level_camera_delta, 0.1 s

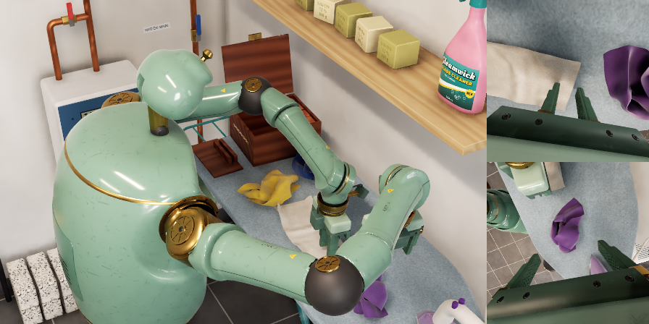R 274 987 1060, -7 98 19, 95 1 32, 110. L 187 1109 1217, -2 100 2, 32 3 -95, 31. Base. Camera 2016, -1 58 82, 100 1 0

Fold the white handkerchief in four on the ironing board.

R500500500 L502504500501501500500 B500500500
